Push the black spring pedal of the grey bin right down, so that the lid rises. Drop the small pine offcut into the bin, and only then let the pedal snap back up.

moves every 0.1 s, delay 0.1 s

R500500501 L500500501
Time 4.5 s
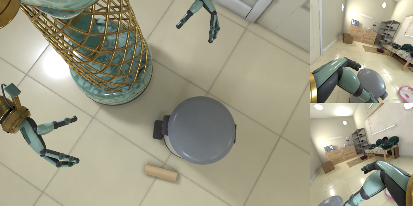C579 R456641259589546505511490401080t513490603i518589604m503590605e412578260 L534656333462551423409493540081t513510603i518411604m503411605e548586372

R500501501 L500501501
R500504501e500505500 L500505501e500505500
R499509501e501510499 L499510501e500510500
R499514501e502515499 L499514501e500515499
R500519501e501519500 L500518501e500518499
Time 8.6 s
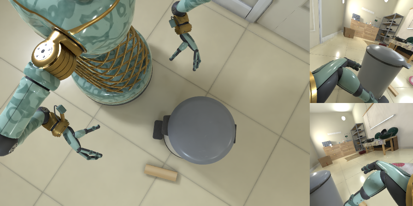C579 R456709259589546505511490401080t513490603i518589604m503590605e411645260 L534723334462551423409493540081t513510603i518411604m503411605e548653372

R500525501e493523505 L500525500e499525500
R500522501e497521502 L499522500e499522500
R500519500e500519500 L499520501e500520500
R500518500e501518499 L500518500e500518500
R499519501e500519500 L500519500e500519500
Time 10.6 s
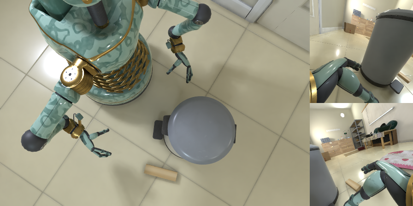C579 R456754259589546505511490401080t513490603i518589604m503590605e410688261 L534768334462551423409493540081t513510603i518411604m503411605e548697372

R500517500e505519497 L500518500e501518500
R500513500e508515494 L500513500e501514500
R499508501e505510496 L500508500e501509500
R500503500e501504499 L500504500
hold
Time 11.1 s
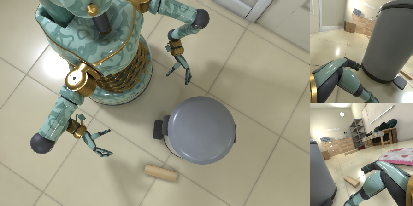C579 R456761259589546506511490401080t513490603i518589604m503590605e413697259 L534775334462551423409493540081t513510603i518411604m503411605e548705372

hold
hold
R504501495501500501500t500503501i500497501m500497500 L494498494500503495500t500497501i500503501m500503500
R510502488503500503500t500505501i500495501m500495500 L489495486501506490500t500495501i500505501m500505500
R516503483503501505500t500501500i500498500m500499500 L486492478502508484500m500505500
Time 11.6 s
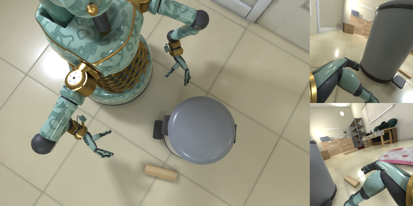C579 R458761257588548507511493401080t513492604i518586605m503587605e416696257 L531774331462554425410499544081t513508604i518414605m503413605e548705369

R520505480503502507500t500512503i500493502m500495501 L483490472504510480500t500494500i500505500m500505500
R522506479503503508500t500501500i500499500m500498500 L482489469507511480500t500495500i500505500m500505500
R523507480503504507500 L482489469509512481500t500495500i500505500m500505500
R523507481503505507500i500501499 L479490469511513483500t500495500i500505500m500505500
R523507481502505507500 L477491470511515485500t500495500i500505500m500505500
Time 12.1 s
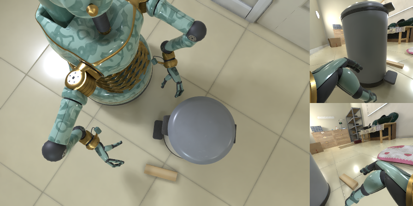C579 R470765245581559505506500400075t513495605i518581607m503584605e426691253 L521769314471576442427521564065t513500604i518422605m504421605e541695352

R524507480502505506500 L474493470511518488500t500495500i500505500m500505500e478475474
R523507480502505506500 L471495469510519490500t500495500i500505500m500505500e482479482
R522508480502506505500 L469496466508521492500t500495500i500505500m500505500e488488490
R521509480501507504500e520506496 L469497463506522493500t500495500i500505500m500505500e493494494
R521511481500507504500 L473500460502522492500t500495500i500505500m500505500e493504493
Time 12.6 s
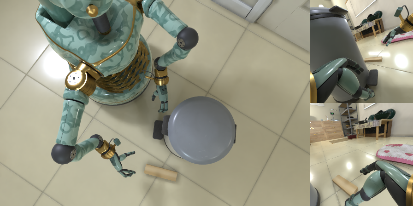C579 R483770234575566499495505400075t513494604i518580607m503584605e434692251 L505767297471590468461519590050t513492604i518430605m504429605e532685343

R521513484499508504500 L478504457498522490500t500496500i500505500m500505500e493515492
R521516487498508503500e521506499 L491512460493518487500t500496500i500505500m500505500e497530496
R521518489498508502500e534520503 L503520466489513485500t500496500i500505500m500505500e501542502
R520519492498508501500 L512525478487508484500t500496500i500505500m500505500e502547507
R519516495498507501500 L516528492487503484500t500496500i500505500m500505500e502546513
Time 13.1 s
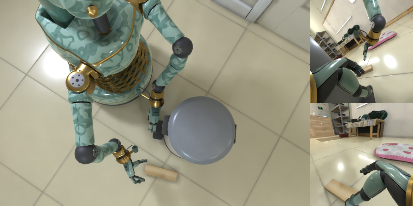C579 R493779227571570488481502402075t513494604i518580607m503584605e448698251 L501773278482592466494533594038t513487604i518437605m504436605e530696340

R515512495498506501500 L513525501489501487500t500496500i500505500m500505500
R511508496498504501500 L508518505492501490500t500496500i500505500m500505500
R506504498499502501500 L504509504496500494500t500496500i500505500m500505500
L502503502t500496500i500506500m500505500
Lt500496500i500506500m500505500
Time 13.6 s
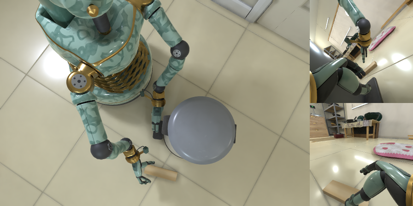C579 R500784225568571481473500404075t513494604i518580607m503584605e459704254 L506783278498588453504547588023t513481605i518446606m504444605e529712345

R500499500500500500500 L500500500t500495500i500506500m500505500
Lt500495500i500506500m500505500
Lt500495500i500506500m500505500
Lt500495500i500506500m500505500
Lt500495500i500505500m500505500
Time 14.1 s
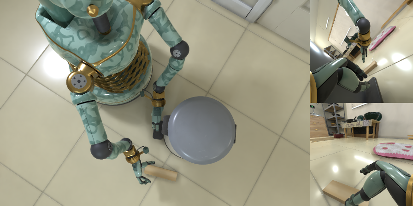C579 R500784225568571481473500404075t513494604i518580607m503584605e459704254 L506783278498588453503547588008t513474605i518454606m504452605e529712345

Lt499495500i500504499m500505500
R499500500t500504500i500505499m500498500 Lt499495500m500505500
R499508501t500506500i500496498m500495500 Lt500495500
R500518502t500506500i500494499 Lt500494500
R501528503t500506500i500494499m500495500 Lt501496499i500499500m500501499
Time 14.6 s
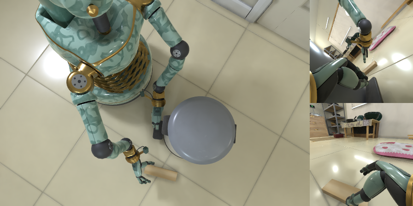C579 R500787225568571481473500404068t513499604i518578606m503581605e459706254 L506783278498588453503547588000t512469605i517460605m504458606e529712345

R500536503m500495500 Lt501494498i500501500m500501499
R500531502t500503500m500499500 Lt501496499
R500519501t500511500i500494500m500497500 Lt501494498
R499508500t500501500i500500499m500498500 Lm500501500
Rt500498500i500501500 Li500503499
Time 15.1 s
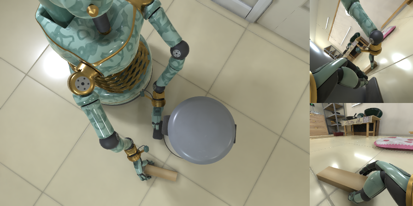C579 R500802226568570481473500404053t513508605i517572605m504576605e463721262 L506783278498588453503547588000t512466604i518458605m504459605e529712345

R500500501
hold
Rt500503500i500498500m499497500
Rt500505500i500496500m499495500
R500500500500499500500t500505500i500496500
Rt500505500i500496500
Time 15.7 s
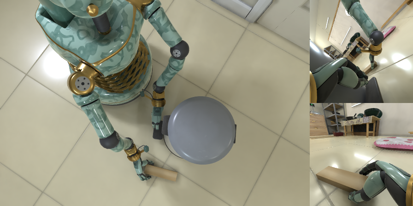C579 R500802225568570481474499404052t513508605i518571606m504575605e462721262 L506783278498588453503547588000t512466604i518458605m504459605e529712345

R500500501t500504500i500496500m499495500
Rt500504500i500496500
Rt500504500i500495500
Rt500499500i500498500m499495500
Ri500501500
Ri500501500
Rt501513499i500491499
Rt502529493i500480496m500490498
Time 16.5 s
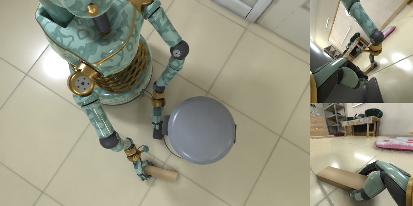C579 R500802225568570481474499403047t513511605i518568606m504573605e462721262 L506783278498588453503547588000t512466604i518458605m504459605e529712345

Rt504541485i499472492m500485497
R500491502499502500500t504539484i499471490
R500479502497505499500t504540483i499467489m500487498 Lt500496499i499502499
R500463501494508499500t504535486i500470491m500490498
R500448501493510499500t503531489i501474493m500492499 Li500502499
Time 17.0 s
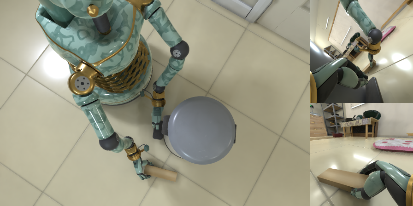C579 R500798226568570477470498404038t512516604i516566605m504567604e463717260 L506783278498588453503547588000t512466604i518459605m504459605e529712345

R502442500493510500500t504535486i501471491m500491498 Lt501496499
R503442500494509500500t505539484i499469490m500489498
R504442500495508501500t505541482i500468489m500488497 Lt501497499i500499500
R505441500496506501500
R505441502497505501500
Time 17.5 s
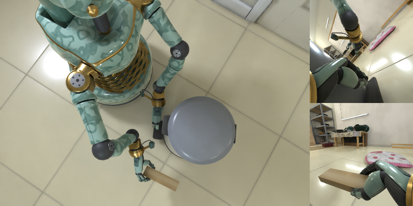C579 R500767225561567458454487412038t512515604i517566605m503567605e461696253 L506783278498588453503547588000t512467605i518460605m504459605e529713345

R505441503497504502500 Lt501496498
R505441504498502502500e483467502 L504506502
R505442506499500502500t510541482 L508513502i500499500
R505443509499497503500 L507518502
R505443512499495504500 L504520502
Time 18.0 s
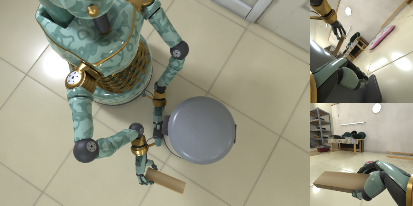C579 R503732228556569453451481415038t509515604i524564605m505568605e450672254 L508787278498588453503547588000t512468604i518460605m504459605e529717346

R503443515500493505500t511541482 L502516501
R502444518500491506500 L501511500
R501447521499487508500e474482512 L500510500500500500500t501487495i499508496m500504497
R499450524498485509500t510542481i493469489e473492507 L500510500t503476487i498518490m501510494
R497453528497482510500e475502503 L500510500t506468478i497525484m501514492
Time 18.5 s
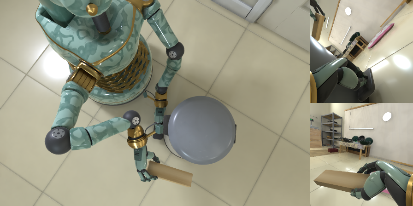C579 R504704237554575462467477408038t512515605i524564605m504568605e438660260 L509792278498588452503548588000t512462602i518458605m504459605e526721347

R495456532496479512500e480506501 L500510501m502513492
R493462532495478513500e486508499 L500510502m502512493
R492470531495478513500e491507498 L499510502t507471480
R492477530495478512500i495468488m500491498e494505499 L499511502
R492482530495478512500e496504499 L499512502t507471480
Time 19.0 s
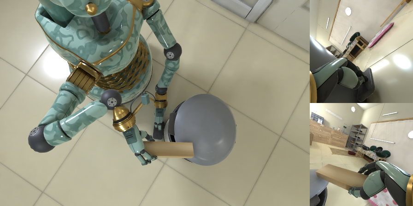C579 R500680256548585477515467407038t519514605i521565606m504565605e428663261 L509795278499588452503548587000t511458601i517463603m503459603e524724348

R492486529494478512500e499503499 L499512502
R492489527494477512500t496540482i506470490e500503498 L499512502t506473481i498519488m501512494
R492492526495477511500t493539483m502493498e498503499 L499513501t505479486i499515492m500510496
R492494525495477510500t491539483i504468489e498502500 L499514501t503486491i500510495m500507498
R493495523496477509500e500503498 L498512502t501492495i501506498m499505500
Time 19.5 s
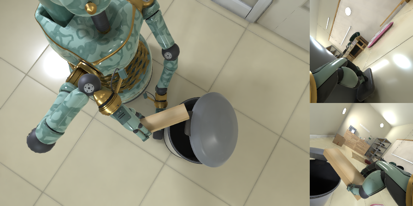C579 R494673272537592486559465428037t521516604i519566605m504565605e427664260 L510798278499588452503548588000t511459601i517463604m506458603e521727348

R494496521497479508500 L498510502t500499498i503500500m497501501
R495497517498483506500 L500508501t500505501i503496502m499500502
R496498513499487503500 L500507502t499505501
R498500507499492502500m500487497
R500501502500497501500
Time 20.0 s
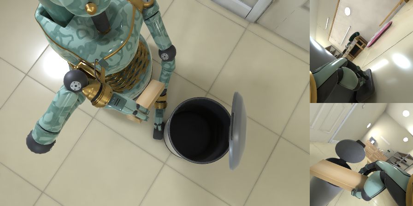C579 R491672282530595492583470453038t511516604i521566605m505569605e426665260 L509799278499587452504548587000t511461600i520460605m502458603e519728348

L500507502
hold
Rt508540483i496467488
L500507503
hold
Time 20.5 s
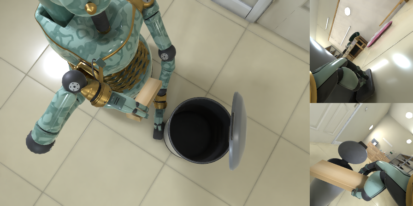C579 R491672282530595493584470454038t511516604i520566605m505568605e426665260 L509799277499587452504548587000t511461600i520460605m502459603e519728348

R502501499
hold
hold
hold
R509506492499500500500
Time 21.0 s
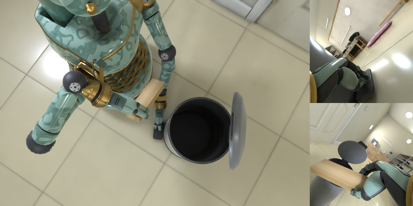C579 R491672282530595493584470454038t513516604i519566605m505568605e426665260 L509799278499587452504548587000t511461600i520460605m502458603e519728348

R519512483t507541482
R528518476498500500500
R534522470497501500500
R537524468497501500500
R537525468497500500500
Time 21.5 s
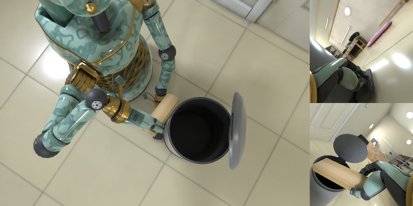C579 R507682268529595489583469454038t515515604i519566605m505567605e431670256 L509799278499588452504548587000t511461600i520460605m502458603e519728348

R537526469497500500500
R538527471496500499500
R539529479496500499500t504541482m500489498
R539532489e530506497 Li499500500
R534532504498501499500e531507498
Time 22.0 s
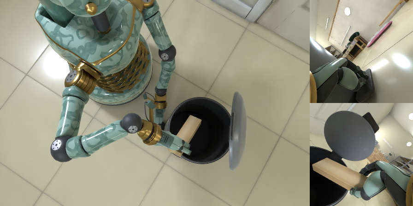C579 R525696255529594484584467456038t515515604i518566605m505567605e439672254 L509799278499588452504548587000t511461600i520459605m502458603e519728348

R528530516
R520524520 Lt500503500m499499503
R513517517
R507509510t503538484i498469490m500491498
Rt502531489i498474492m500493499
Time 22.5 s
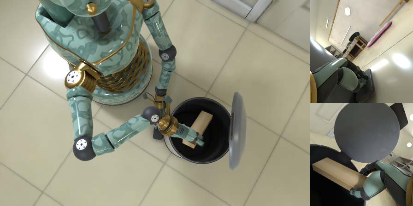C579 R537709263530594482583466456038t515515604i517566605m505567605e455675254 L509799277499587452504548587000t511462600i519460605m502458604e519728348

Rt502530490i499475493m500494499 Lm500499503
Lt500502501
Ri501475494
hold
Lm500499502
